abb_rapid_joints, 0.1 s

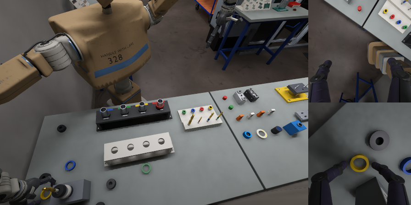R joints 102 81 -127 72 -65 9 -24, 266 -641 21, 0 0 -100, -29 96 0, 55, tips 0 -36 146, 0 35 147. L joints 137 -10 107 90 84 46 -75, 367 420 333, 0 0 -100, 0 -100 0, 126, tips 0 75 146, 0 -74 147. Torso joints 545. Base. Camera 621 -352 738, -40 44 -81, 73 69 2
T_ROB_R: MoveAbsJ [102.0,81.4,-127.3,72.4,-65.1,9.4,-24.1], vmax, fine, tool0;
T_ROB_R: g_MoveTo 55.0;
T_ROB_R: Set_thumb [0.0,-36.2,146.0];
T_ROB_R: Set_index [0.0,35.4,146.6];
T_ROB_L: MoveAbsJ [137.2,-10.3,107.3,89.7,83.8,45.5,-74.7], vmax, fine, tool0;
T_ROB_L: g_MoveTo 126.1;
T_ROB_L: Set_thumb [0.0,74.5,146.0];
T_ROB_L: Set_index [0.0,-74.1,146.5];
Set_torso [544.9];
Set_base [0.0,0.0,0.0];

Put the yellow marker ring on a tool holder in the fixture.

T_ROB_R: MoveAbsJ [96.5,81.5,-122.6,72.1,-64.0,8.9,-24.1], vmax, fine, tool0;
T_ROB_R: Set_thumb [0.0,-35.9,145.9];
T_ROB_R: Set_index [0.0,35.5,146.5];
T_ROB_L: MoveAbsJ [136.9,-10.4,107.2,90.0,83.6,45.2,-75.1], vmax, fine, tool0;
Set_torso [547.2];
Set_base [0.0,-0.1,0.0];
